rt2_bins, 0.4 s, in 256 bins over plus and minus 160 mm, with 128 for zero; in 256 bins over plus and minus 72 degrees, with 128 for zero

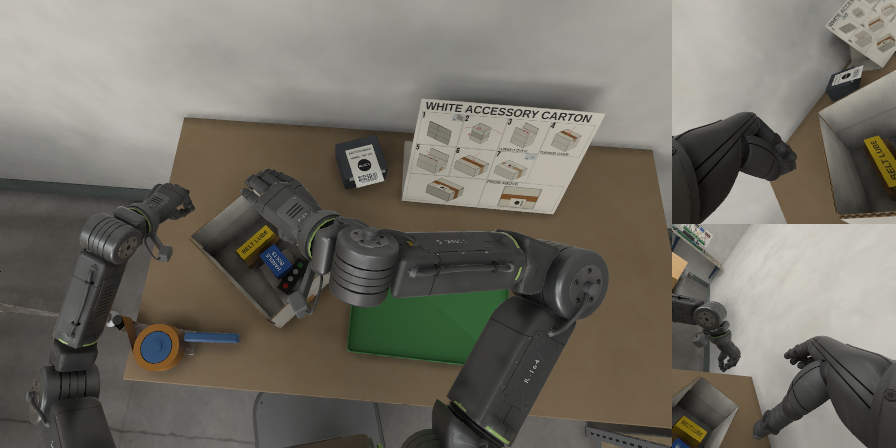R 452 -46 512, 33 24 -91, 74 54 41, 81, tips 13 -10 103, 18 89 104, 3 89 105, -10 90 102, -23 88 86. L 598 153 259, 17 -12 -98, -82 54 -20, 0, tips 12 -33 104, 18 -40 105, 3 -41 105, -10 -42 102, -23 -44 92. Base. Camera 237 -105 1066, 32 -5 -95, -17 -99 0

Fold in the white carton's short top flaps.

0 128 128 61 128 128 128 0 128 128 128 128 128 128 128 128 128 128 128 128 128 128 128 128 128 119 128 128 128 255 128 128 128 128 127 128 128 128 128 128 128 128 128 128 128 128 128 128
